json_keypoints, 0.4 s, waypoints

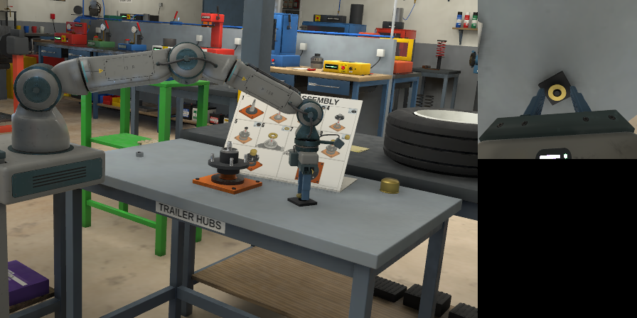R 514 -544 850, 1 -1 -100, -77 -64 0, 50. Base. Camera -862 -1286 1290, 80 56 -22, 59 -81 6
{"arm": {"points": [512.9, -542.9, 970.0, 540.5, -522.1, 849.9, 486.6, -566.8, 850.2]}, "base": [0.0, 0.0, 0.000]}

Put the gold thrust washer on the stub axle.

{"arm": {"points": [512.3, -542.3, 969.4, 530.3, -529.4, 849.3, 495.6, -558.2, 849.5]}}
